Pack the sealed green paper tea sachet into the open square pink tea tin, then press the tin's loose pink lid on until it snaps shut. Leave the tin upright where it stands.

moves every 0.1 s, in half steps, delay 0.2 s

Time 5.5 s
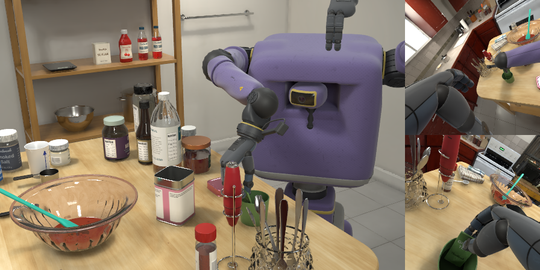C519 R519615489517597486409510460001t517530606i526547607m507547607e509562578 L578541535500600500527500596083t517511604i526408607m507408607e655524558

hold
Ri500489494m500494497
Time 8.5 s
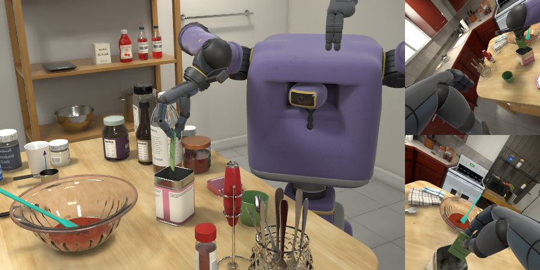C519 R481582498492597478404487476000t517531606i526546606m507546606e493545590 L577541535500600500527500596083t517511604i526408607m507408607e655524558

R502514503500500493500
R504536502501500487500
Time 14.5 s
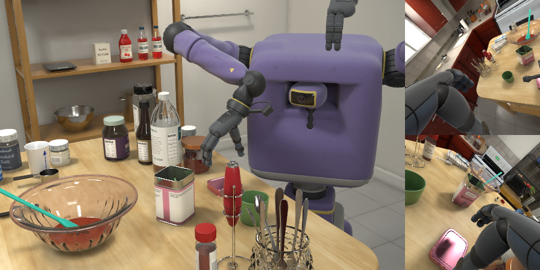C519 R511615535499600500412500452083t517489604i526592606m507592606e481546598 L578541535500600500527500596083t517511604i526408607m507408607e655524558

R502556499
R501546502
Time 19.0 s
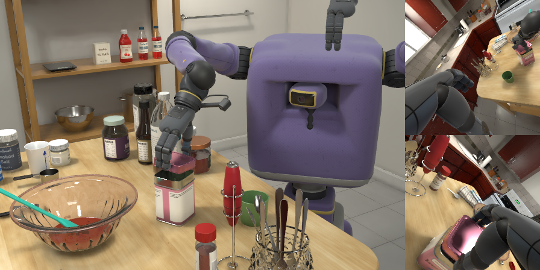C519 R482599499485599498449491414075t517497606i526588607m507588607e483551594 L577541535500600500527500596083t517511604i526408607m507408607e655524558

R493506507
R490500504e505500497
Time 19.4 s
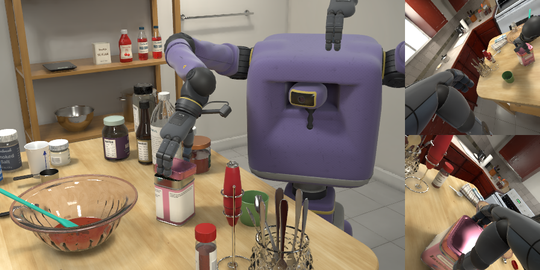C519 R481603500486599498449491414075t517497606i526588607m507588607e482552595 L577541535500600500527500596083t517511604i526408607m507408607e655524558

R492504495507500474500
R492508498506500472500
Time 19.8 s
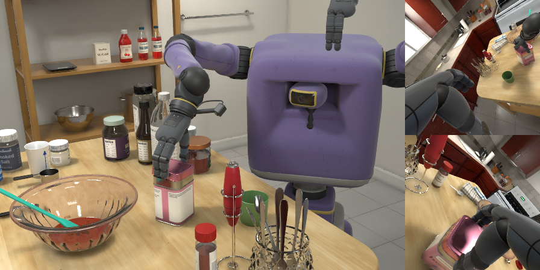C519 R480604498497600502449500414076t517497606i526588607m507588607e482555594 L578541535500600500527500596083t517511604i526408607m507408607e655524558

hold
hold
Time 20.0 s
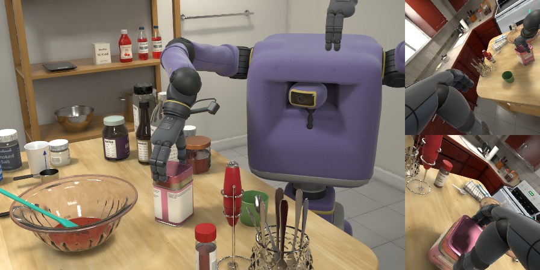C519 R479605498501600502449502414076t517497606i526588607m507588607e482556593 L577541535500600500527500596083t517511604i526408607m507408607e655524558

R502496503
hold
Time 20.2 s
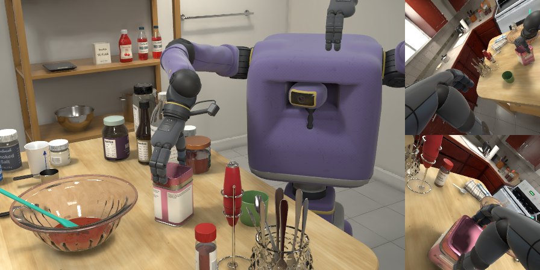C519 R479606498500600502449502414076t517497606i526588607m507588607e482556593 L577541535500600500527500596083t517511604i526408607m507408607e655524558

hold
hold
R503496505
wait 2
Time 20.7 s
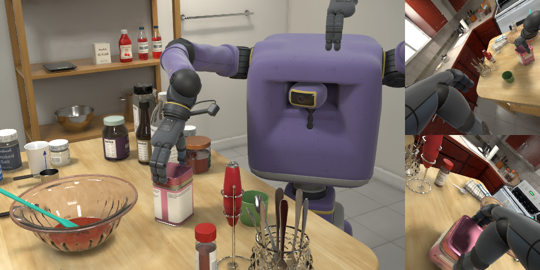C519 R479605498500600502449502414076t517497606i526588607m507588607e482556594 L577541535500600500527500596083t517511604i526408607m507408607e655524558

hold
R502504503
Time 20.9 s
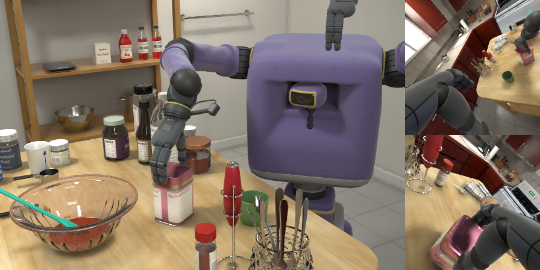C519 R480605499500600502449502414076t517497606i526588607m507588607e482556594 L577541535500600500527500596083t517511604i526408607m507408607e655524558

R502510503
R502514503
R502516503
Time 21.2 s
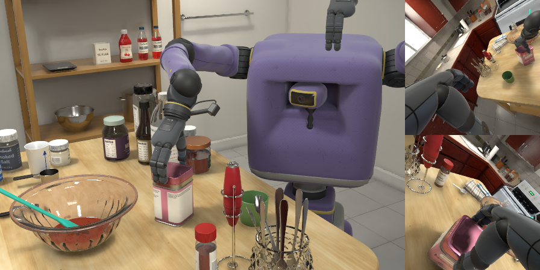C519 R480606499500600502449502414075t517497606i526588607m507588607e481557594 L578541535500600500527500596083t517511604i526408607m507408607e655524558

R502520503
R500526504
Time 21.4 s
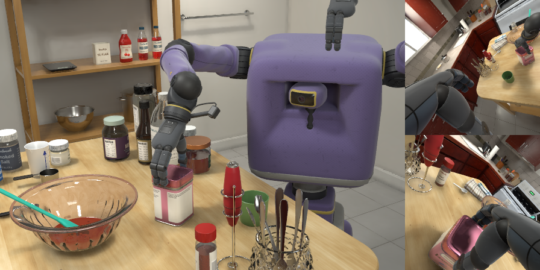C519 R480607499500600502449502414076t517497606i526588607m507588607e481557594 L578541535500600500527500596083t517511604i526408607m507408607e655524558

R500526504
R500522504
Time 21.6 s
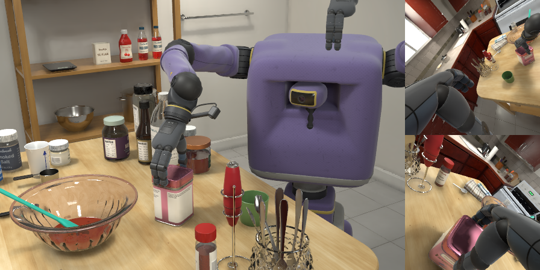C519 R480607499500600501449501414076t517497606i526588607m507588607e481558594 L578541536500600500527500596083t517511604i526408607m507408607e655524558

R500512504
R500500504
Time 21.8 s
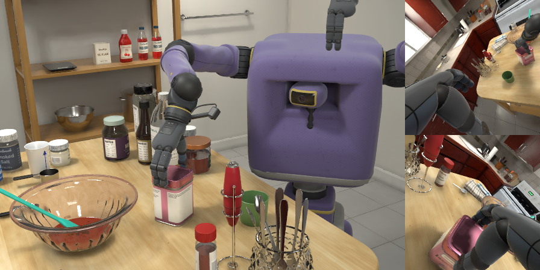C519 R480608498500600501449501414076t517497606i526588607m507588607e481558593 L578541535500600500527500596083t517511604i526408607m507408607e655524558

R500492504
R500486504502500499500
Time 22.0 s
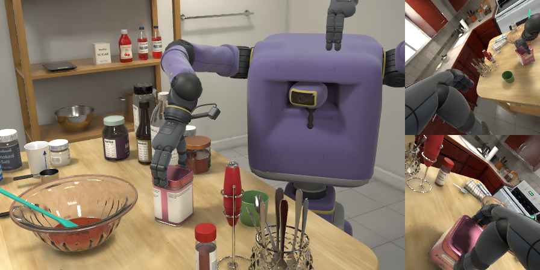C519 R480607498500600501449501414076t517497606i526588607m507588607e481558593 L578541535500600500527500596083t517511604i526408607m507408607e655524558

R502486503
hold
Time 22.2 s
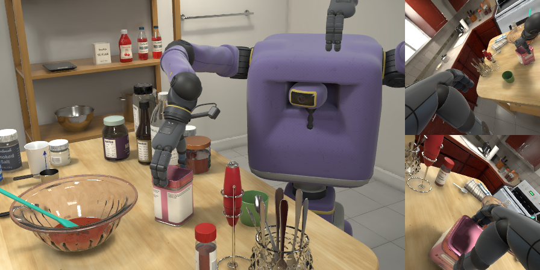C519 R479607499500600502449502414076t517497606i526588607m507588607e481557594 L577541535500600500527499596083t517511604i526408607m507408607e655524558

hold
R502494503
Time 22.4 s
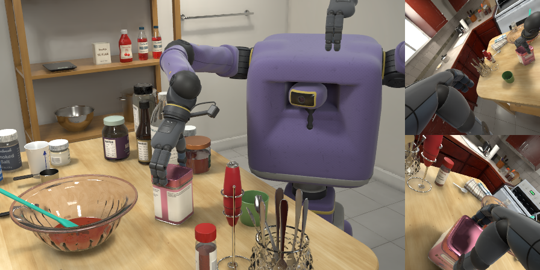C519 R479606499501600503449503414076t517497606i526588607m507588607e481557593 L577541535500600500527500596083t517511604i526408607m507408607e655524558

hold
R502498503
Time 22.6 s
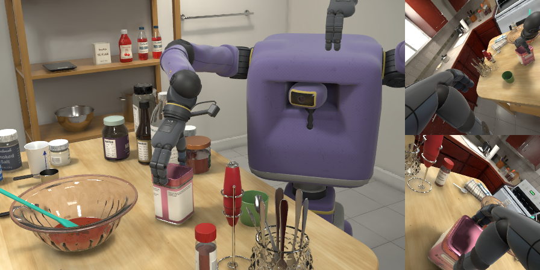C519 R480606499501600503449503414076t517497606i526588607m507588607e481557594 L577541535500600500527500596083t517511604i526408607m507408607e655524558

R502506503
R502508503
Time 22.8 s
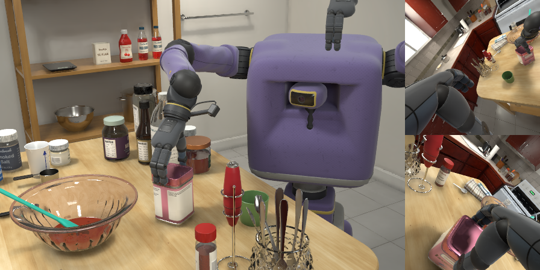C519 R480606499501600503449503414076t517497606i526588607m507588607e481557594 L577541535500600500527500596083t517511604i526408607m507408607e655524558

hold
R499502503
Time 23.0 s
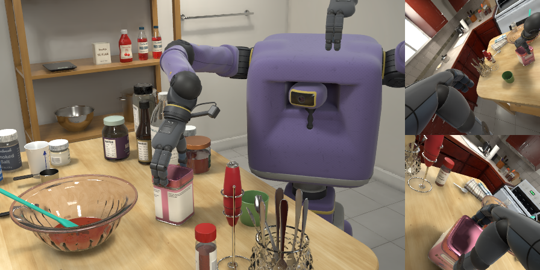C519 R480607499501600502449502414076t517497606i526588607m507588607e481557594 L578541535500600500527500596083t517511604i526408607m507408607e655524558

hold
hold
R500500504t500518501i500488501m500493501
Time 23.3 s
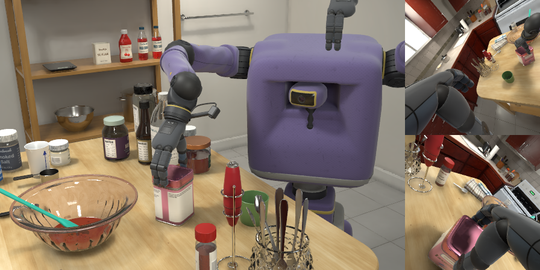C519 R480607499501600502449502414076t517497606i526588607m507588607e481558593 L578541535500600500527500596083t517511604i526408607m507408607e655524558

R500498504t500501500i500499500m500499500
R501496502t500498500i500502500m500502500
R502490503t500496500i500503500m500503500
R502474503
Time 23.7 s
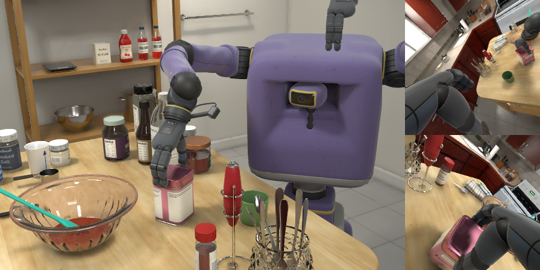C519 R480607499500600502449502414079t517494605i526589606m507589606e481558593 L577541535500600500527500596083t517511604i526408607m507408607e655524558

R502454503e512478497
R506434506t500498499
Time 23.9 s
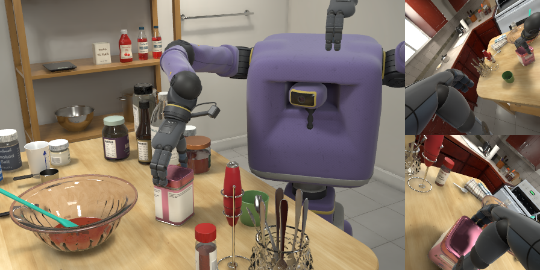C519 R480605499501600503449503414083t516492605i526591607m507591607e481557594 L577541535500600500527500596083t517511604i526408607m507408607e655524558

R510420512t500498499
R515418524t500498499
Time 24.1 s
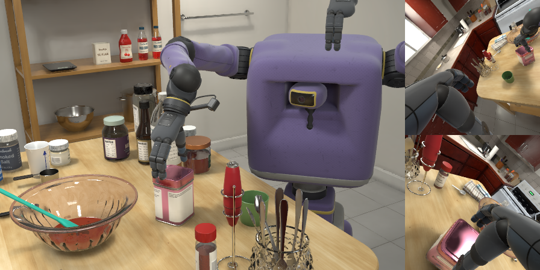C519 R480599499501600502449502414083t516491605i526591607m507591607e482553594 L577541535500600500527500596083t517511604i526408607m507408607e655524558

R520422532
R520436532
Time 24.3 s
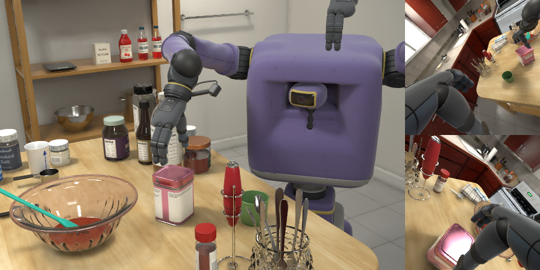C519 R481590501501600502449502414083t516490604i526591607m507591607e482549596 L578541535500600500527500596083t517511604i526408607m507408607e655524558

R517454527
R508478516
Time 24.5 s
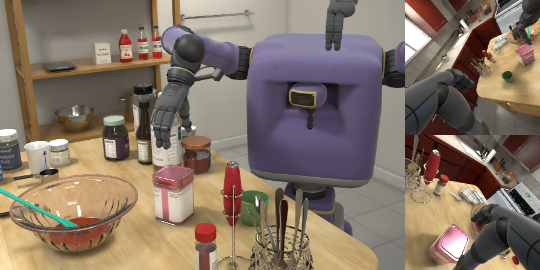C519 R483583504501600502449502414083t516489604i526591607m507591607e481545598 L578541535500600500527500596083t517511604i526408607m507408607e655524558

R504492507
hold
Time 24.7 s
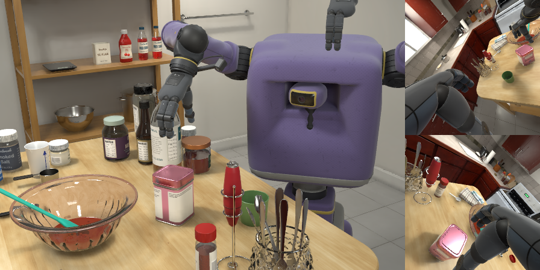C519 R484581506501600502449502414083t516489604i526591607m507591607e480544600 L578541535500600500527500596083t517511604i526408607m507408607e655524558

hold
hold
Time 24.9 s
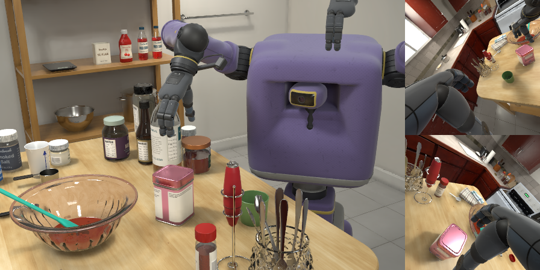C519 R484581506501600503449503414083t516489604i526591607m507591607e481544600 L577541535500600500527500596083t517511604i526408607m507408607e655524558

hold
hold
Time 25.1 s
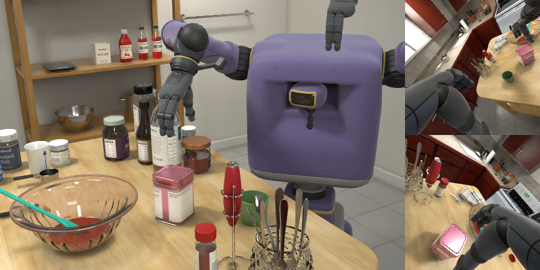C519 R484580506501600503449503414083t516489604i526591607m507591607e481544600 L577541535500600500527500596083t517511604i526408607m507408607e655524558

hold
hold
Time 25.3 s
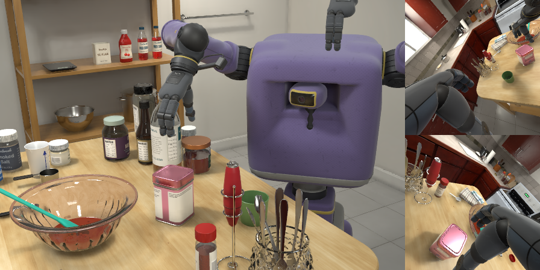C519 R484580506501600503449503414083t516489604i526591607m507591607e481544600 L577541535500600500527500596083t517511604i526408607m507408607e655524558

hold
hold
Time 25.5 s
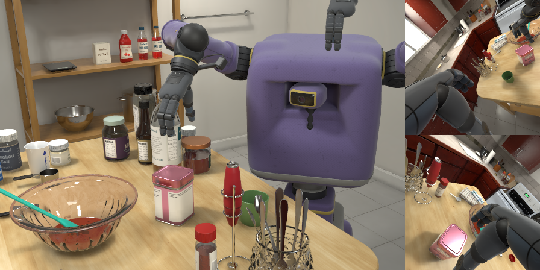C519 R484580506501600503449503414083t516489604i526591607m507591607e481544600 L577541535500600500527500596083t517511604i526408607m507408607e655524558

done
